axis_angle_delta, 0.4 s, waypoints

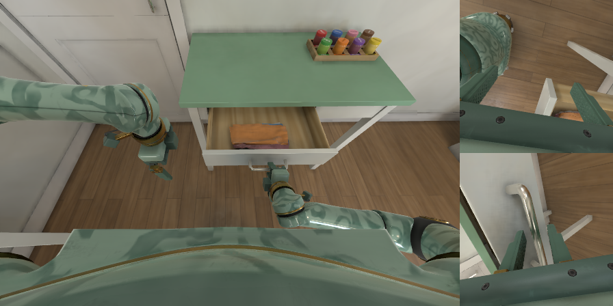R 379 -155 737, 79 0 -62, -62 -1 -79, 33. L 363 177 871, 0 0 -100, 100 3 0, 110. Base. Head 0 62. Camera 160 0 1284, 47 0 -88, 0 -100 0

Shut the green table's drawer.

right position: 0.4 0.0 -0.2; rotation: -0.02 -1.00 -0.01 0.4; gripper: 0.0
left position: 0.0 0.0 0.0
base: 0.0 0.0 0.0
